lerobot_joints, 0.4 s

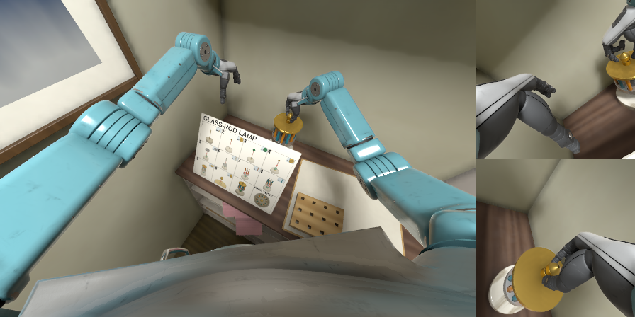R joints 43 28 -22 79 30 -75 11, 599 -302 249, -1 -1 -100, 100 6 -1, 17, tips 15 24 124, 15 69 126, 6 44 69. L joints 76 -7 -48 40 47 -57 -1, 656 -57 355, 10 -11 -99, -80 58 -15, 96, tips 15 12 123, 21 -106 124, 4 -106 125. Torso joints 456. Base. Camera 99 -10 702, 57 -8 -82, -14 -99 0
{"right_j1.pos": 43.4, "right_j2.pos": 28.1, "right_j3.pos": -22.1, "right_j4.pos": 79.5, "right_j5.pos": 30.3, "right_j6.pos": -74.5, "right_j7.pos": 10.8, "right_grip.pos": 18, "right_thumb_x.pos": 15.3, "right_thumb_y.pos": 24.4, "right_thumb_z.pos": 124.3, "right_index_x.pos": 15.2, "right_index_y.pos": 69.2, "right_index_z.pos": 125.7, "right_middle_x.pos": 6.5, "right_middle_y.pos": 43.7, "right_middle_z.pos": 68.6, "left_j1.pos": 76.0, "left_j2.pos": -7.3, "left_j3.pos": -47.6, "left_j4.pos": 39.6, "left_j5.pos": 46.7, "left_j6.pos": -56.9, "left_j7.pos": -0.5, "left_grip.pos": 100, "left_thumb_x.pos": 15.2, "left_thumb_y.pos": 12.0, "left_thumb_z.pos": 123.1, "left_index_x.pos": 21.2, "left_index_y.pos": -105.7, "left_index_z.pos": 124.2, "left_middle_x.pos": 4.1, "left_middle_y.pos": -106.2, "left_middle_z.pos": 125.3, "t1.pos": 455.7, "forward.pos": 0.0, "left.pos": 0.0, "turn_left.pos": 0.0}

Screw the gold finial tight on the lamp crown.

{"right_j1.pos": 52.3, "right_j2.pos": 29.9, "right_j3.pos": -23.2, "right_j4.pos": 60.0, "right_j5.pos": 61.5, "right_j6.pos": -74.3, "right_j7.pos": -40.3, "right_grip.pos": 11, "right_thumb_x.pos": 15.4, "right_thumb_y.pos": 29.6, "right_thumb_z.pos": 124.3, "right_index_x.pos": 15.3, "right_index_y.pos": 63.5, "right_index_z.pos": 125.7, "right_middle_x.pos": 6.5, "right_middle_y.pos": 43.7, "right_middle_z.pos": 74.6, "left_j1.pos": 75.9, "left_j2.pos": -7.2, "left_j3.pos": -47.6, "left_j4.pos": 39.9, "left_j5.pos": 46.6, "left_j6.pos": -57.0, "left_j7.pos": -0.3, "left_grip.pos": 100, "left_thumb_x.pos": 15.2, "left_thumb_y.pos": 12.0, "left_thumb_z.pos": 123.1, "left_index_x.pos": 21.2, "left_index_y.pos": -105.7, "left_index_z.pos": 124.2, "left_middle_x.pos": 4.1, "left_middle_y.pos": -106.2, "left_middle_z.pos": 125.3, "t1.pos": 455.7, "forward.pos": 0.0, "left.pos": 0.1, "turn_left.pos": 0.0}
